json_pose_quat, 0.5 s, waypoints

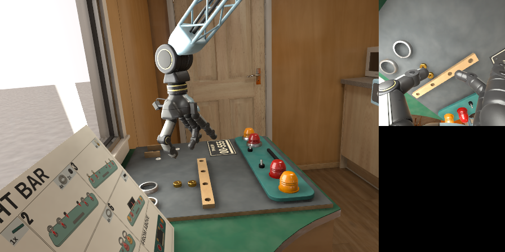R 764 103 100, 0 0 -100, -45 -89 0, 58, tips 0 -42 166, 30 120 161, 0 40 168, -30 125 157. Base. Camera 550 847 381, 24 -94 -26, -97 -22 -9
{"arm": {"position": [0.764, 0.103, 0.100], "rotation": [0.000, -0.973, 0.232, 0.000], "gripper": 0.058, "thumb": [0.000, -0.042, 0.166], "index": [0.030, 0.120, 0.161], "middle": [0.000, 0.040, 0.168], "ring": [-0.030, 0.125, 0.157]}, "base": [0.000, 0.000, 0.000]}

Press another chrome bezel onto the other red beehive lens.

{"arm": {"position": [0.852, 0.200, 0.078], "rotation": [0.004, -0.990, 0.143, -0.001], "index": [0.030, 0.124, 0.156], "middle": [0.000, 0.040, 0.167]}}
